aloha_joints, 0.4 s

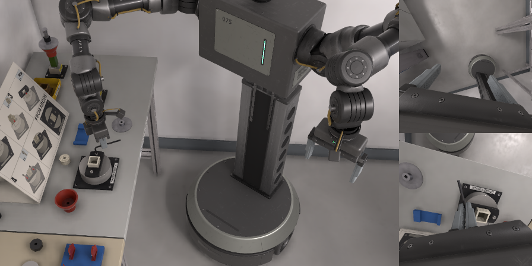R joints 96 37 -122 98 -59 4 -1, 519 -298 103, -2 6 -100, 50 86 4, 4. L joints -12 142 17 110 -66 45 134, 416 445 464, 0 0 -100, 0 -100 0, 110. Torso joints 817. Camera 1184 621 1413, -52 -39 -76, -60 80 0
[-0.213, 2.471, 0.292, 1.920, -1.150, 0.790, 2.338, 1.00, 1.674, 0.654, -2.127, 1.703, -1.032, 0.062, -0.011, 0.04, 0.817]

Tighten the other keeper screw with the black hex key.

[-0.214, 2.471, 0.292, 1.919, -1.150, 0.790, 2.337, 1.00, 1.651, 0.652, -2.084, 1.701, -1.053, 0.026, 0.223, 0.00, 0.817]
